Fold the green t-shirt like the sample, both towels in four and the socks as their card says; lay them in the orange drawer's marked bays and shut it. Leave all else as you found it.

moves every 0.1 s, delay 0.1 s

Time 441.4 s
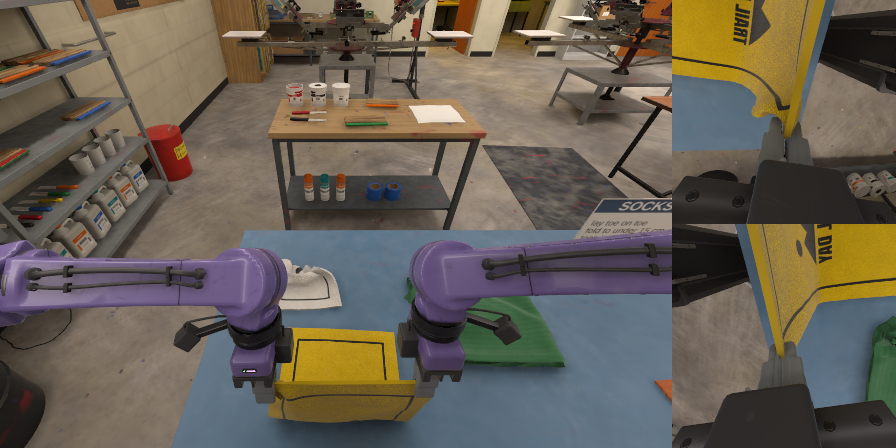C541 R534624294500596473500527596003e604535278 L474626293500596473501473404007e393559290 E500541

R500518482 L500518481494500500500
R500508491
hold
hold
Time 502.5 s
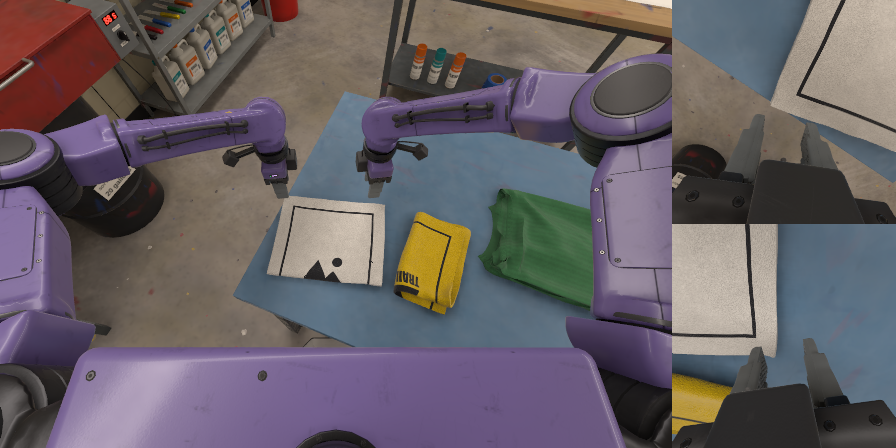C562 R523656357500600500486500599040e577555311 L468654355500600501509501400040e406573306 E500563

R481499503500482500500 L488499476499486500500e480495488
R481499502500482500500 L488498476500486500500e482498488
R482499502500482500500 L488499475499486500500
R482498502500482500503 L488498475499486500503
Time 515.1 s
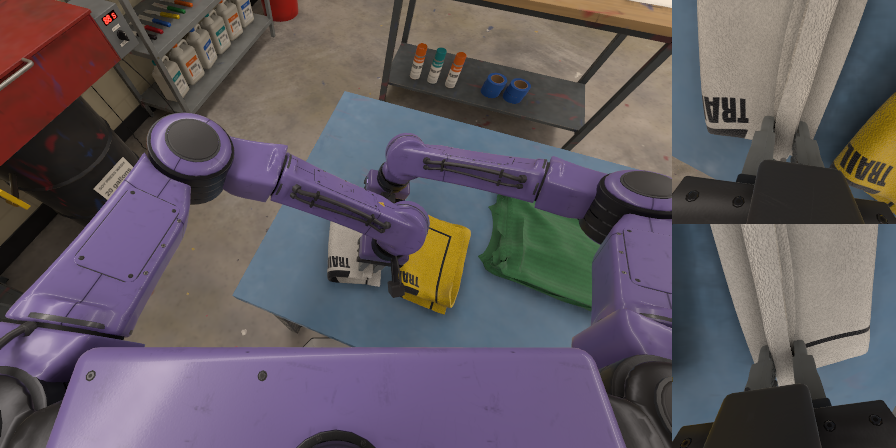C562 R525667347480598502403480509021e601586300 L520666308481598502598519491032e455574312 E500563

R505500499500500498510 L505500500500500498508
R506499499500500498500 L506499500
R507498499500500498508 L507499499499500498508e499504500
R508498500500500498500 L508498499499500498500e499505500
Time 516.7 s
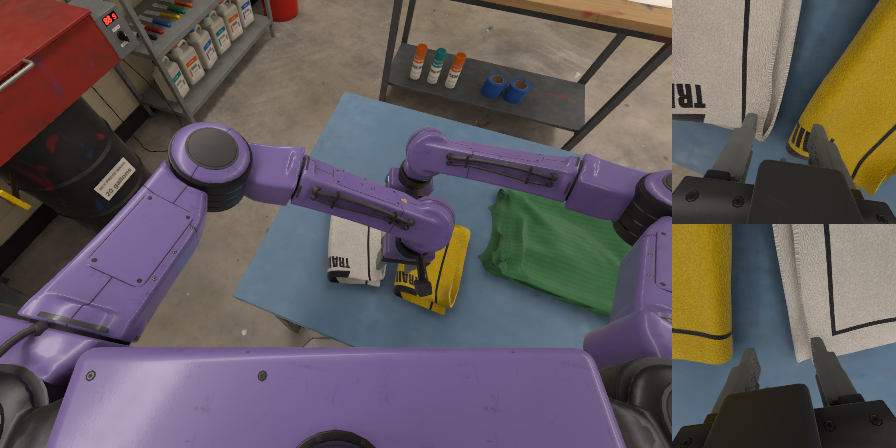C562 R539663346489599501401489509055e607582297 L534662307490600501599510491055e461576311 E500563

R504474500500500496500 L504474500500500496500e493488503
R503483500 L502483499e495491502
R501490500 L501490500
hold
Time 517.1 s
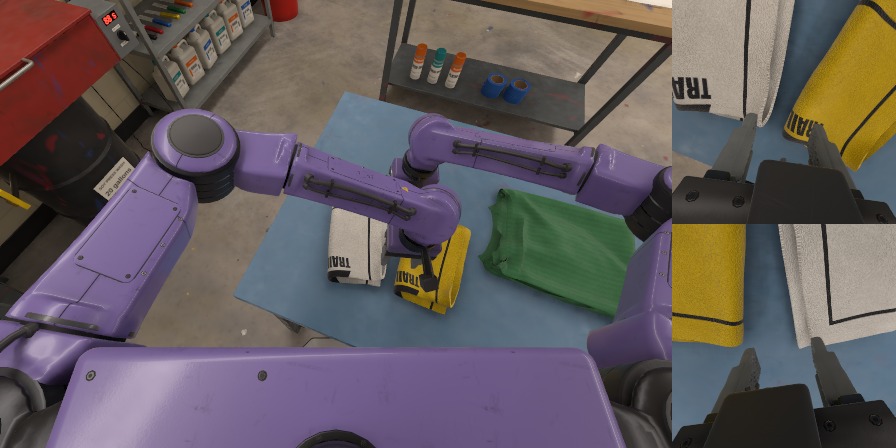C562 R541654346493600501401493509055e609578296 L535654307495600501599505491055e459571312 E500563

hold
hold
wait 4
R499500500
hold
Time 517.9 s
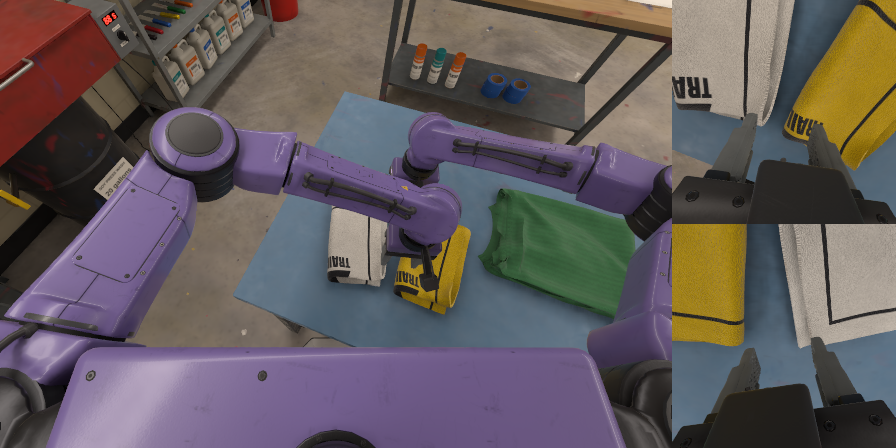C562 R540654346493600501401493509055e609578296 L535653307495600501599505491055e459571312 E500563

hold
hold
hold
B500500498
B499500493
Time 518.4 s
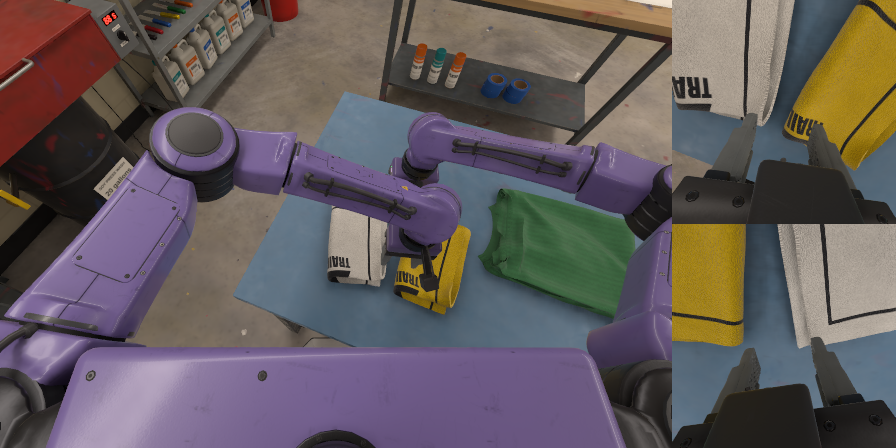C562 R540654346493600501401493509055e609578297 L535653307495600501599505491055e459571312 E500563

B499500486
B498500480
B497500475
R501500499 B497500470
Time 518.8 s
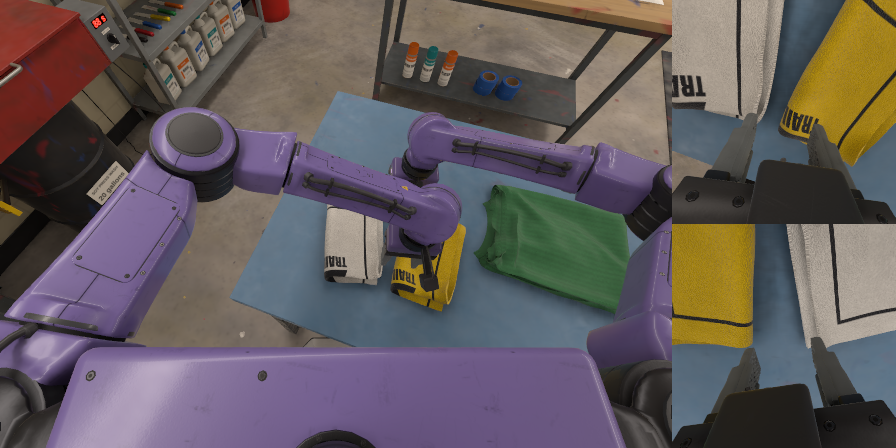C562 R540654346493600501401493509055e609578296 L535653307495600501599505491055e459571311 E500563

R501499499 B497500464
B496500459
R501500500 L501500500 B495500454
B495500449
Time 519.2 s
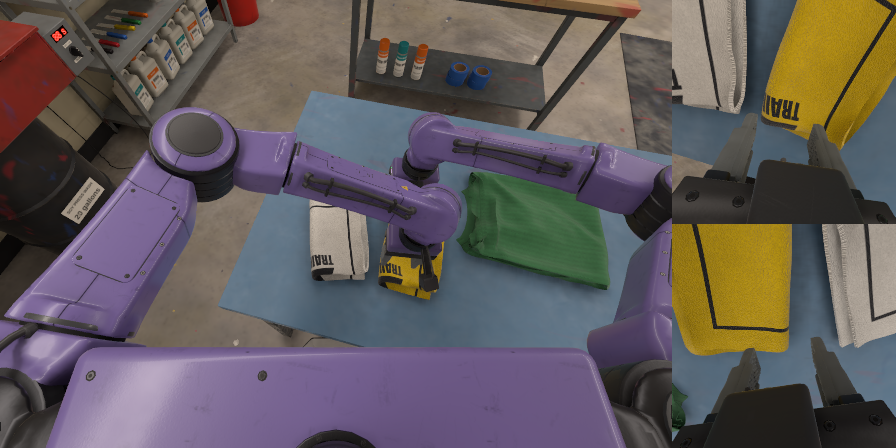C562 R540654346493600501401493509055e609578296 L535653307495600501599505491055e459571311 E500563

B494500444
B494500440
L500500499 B494500436
B493500432
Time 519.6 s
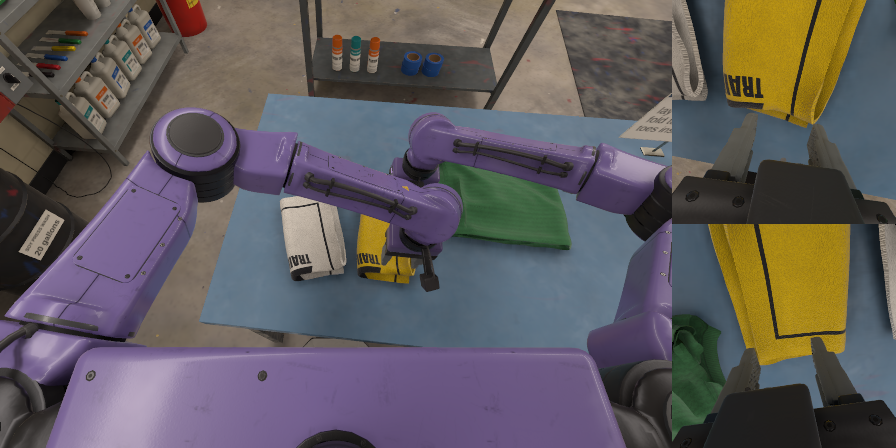C562 R541654346493600501401493509055e609578296 L535653307495600501599505491055e459571311 E500563

B492500428
B492501425
R501499499 B492501421
B492501419
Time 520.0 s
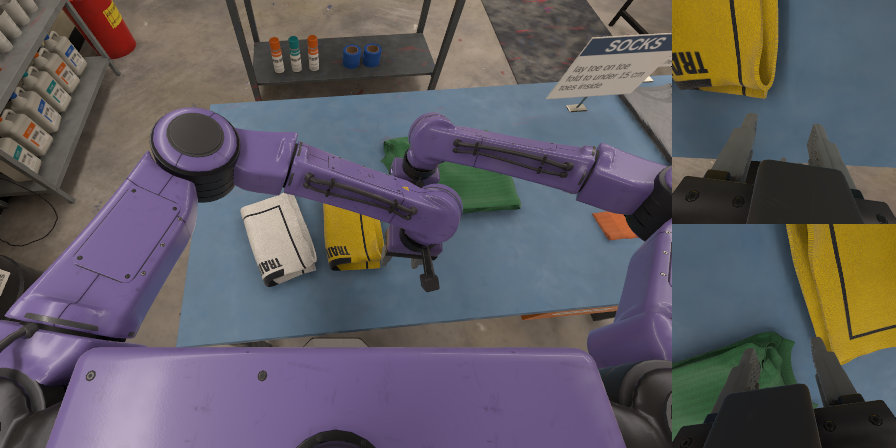C562 R541654346493600501401493509055e609578296 L535653307495600501599505491055e459571311 E500563

B492501417
B492501415
B491501412
B491501411
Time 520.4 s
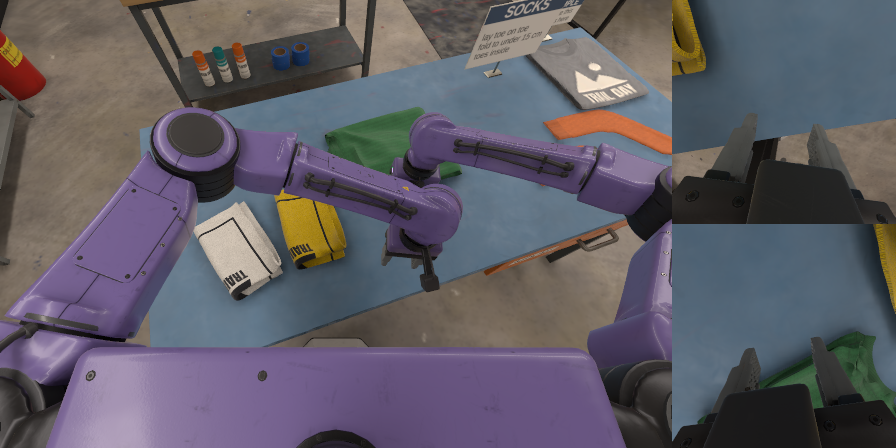C562 R541654346493600501401493509055e609577296 L535653307495600501599505491055e459571311 E500563

L501499499 B491501410
B491501410
B491501409
B491501409
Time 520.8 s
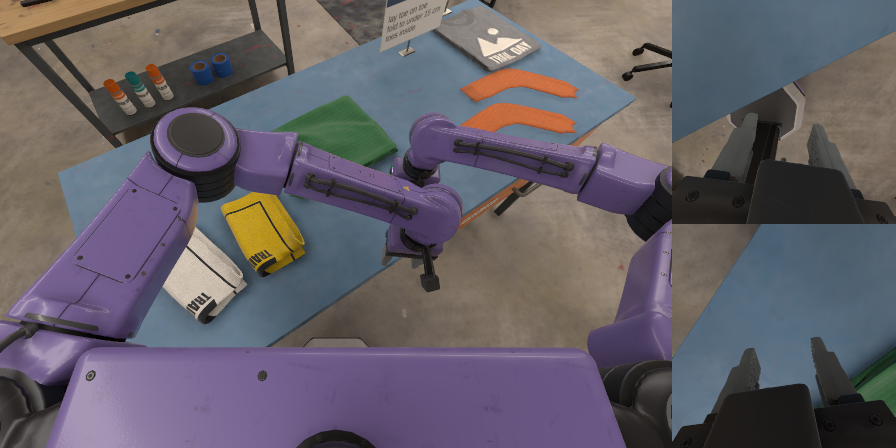C562 R541654346493600501401493509055e609577296 L536653307495600501599506491055e459571311 E500563

B491501409
B491501411
B491501412
B491501413
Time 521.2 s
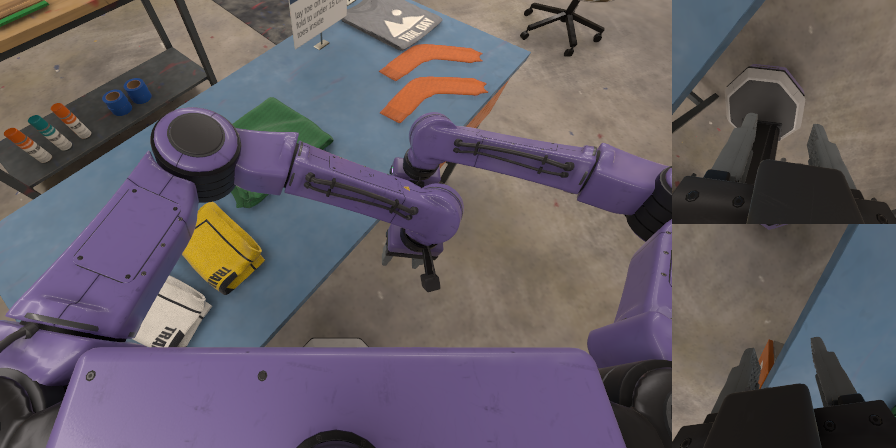C562 R541654346493600501401493509055e609577296 L536653307495600501599506491055e459571311 E500563

B491501415
B492501417
B492501420
L499500500 B492501422
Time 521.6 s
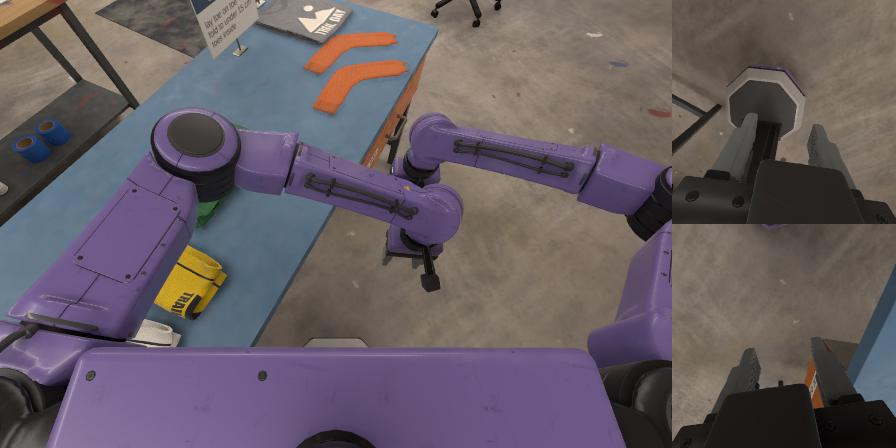C562 R541654346493600501401493509055e609577296 L536653307495600501599506491055e459571311 E500563

B493501425
B493501429
B493501433
R499500500 L499500500 B494501437
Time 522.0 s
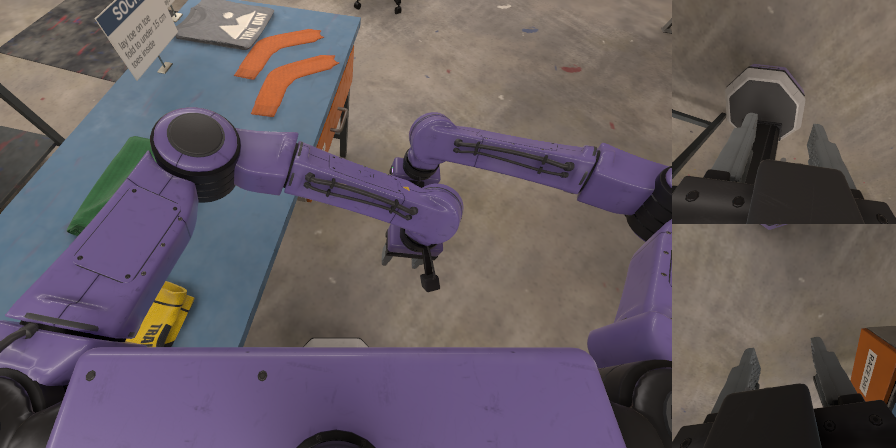C562 R541654346493600501401493509055e609578296 L536653307495600501599505491055e459571311 E500563

B495501440
B495501445
B495501450
B495501455
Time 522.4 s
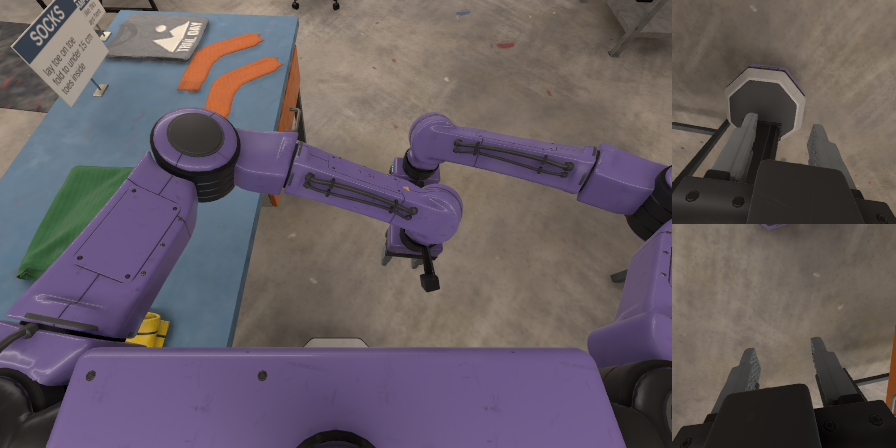C562 R541654346493600501401493509055e609577296 L535653307495600501599505491055e459571311 E500563

B496501460
R499500500 B497500465
B497500470
L499500501 B498500475
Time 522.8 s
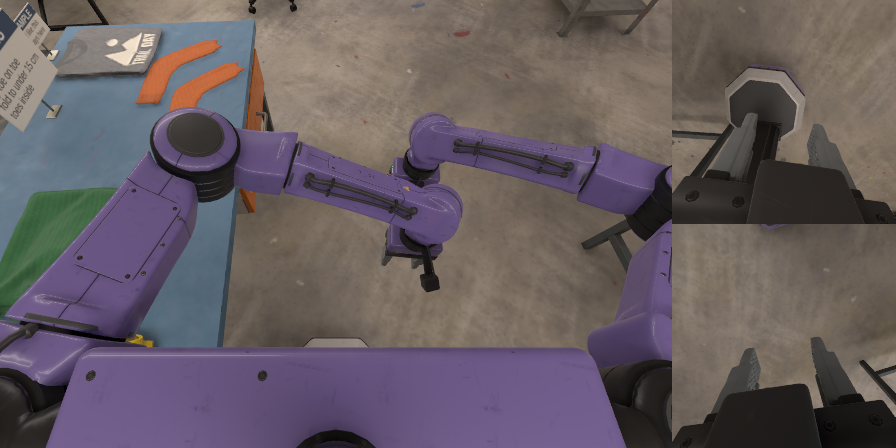C562 R541654346493600501401493509055e609578297 L535653307495600501599506491055e459571312 E500563

R499500500 B498500481
B499500487
L499500500 B499500493
B501500498
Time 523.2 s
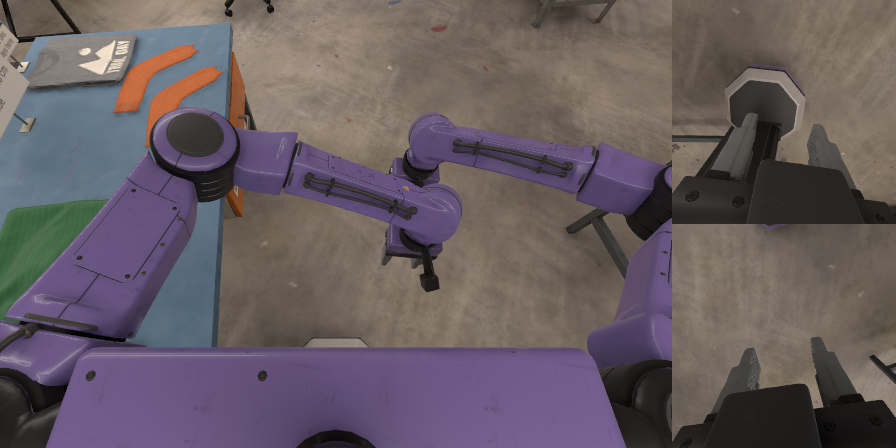C562 R540654346493600501401493509055e609578296 L535653307495600501599505491055e459571311 E500563

B504500499
R499500501 B510500500
B515500499
B521500499
